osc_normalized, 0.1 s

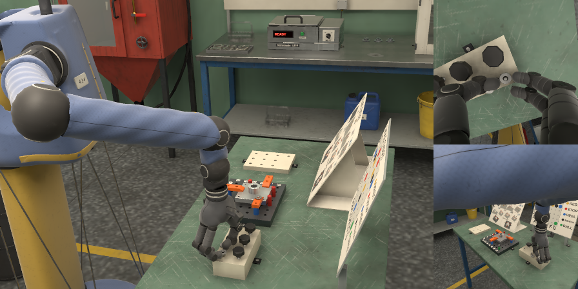R 663 -482 60, 0 -1 -100, -62 -79 1, 19, tips 0 -22 159, 15 21 160, -15 20 160. Base. Camera 871 -1678 945, -15 90 -42, 99 14 -6

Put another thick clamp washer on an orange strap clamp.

[0.000, 0.000, 0.000, 0.000, 0.000, 0.000, 0.77, 0.000, 0.017, -0.002, 0.000, -0.010, 0.000, 0.000, -0.013, 0.000, 0.000, 0.000, 0.000]
